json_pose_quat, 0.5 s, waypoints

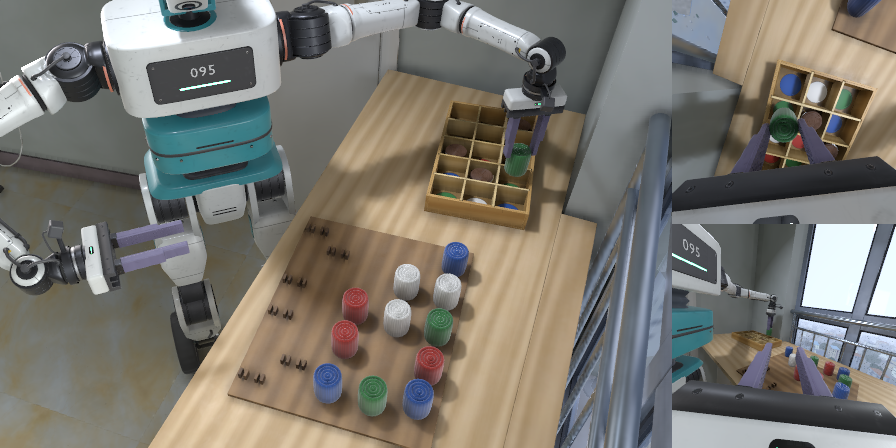R 398 -114 1040, -3 100 0, 100 3 0, 44. L 256 697 922, 0 0 -100, -17 -99 0, 52. Base. Camera 1249 -84 1935, -65 21 -73, 31 95 0
{"right": {"position": [0.398, -0.114, 1.040], "rotation": [0.508, -0.492, -0.509, -0.491], "gripper": 0.044}, "left": {"position": [0.256, 0.697, 0.922], "rotation": [0.002, 0.996, -0.084, 0.001], "gripper": 0.052}, "base": [0.000, 0.000, 0.000]}

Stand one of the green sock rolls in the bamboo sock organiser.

{"left": {"position": [0.257, 0.699, 0.893], "rotation": [0.000, 0.996, -0.084, 0.001], "gripper": 0.049}}
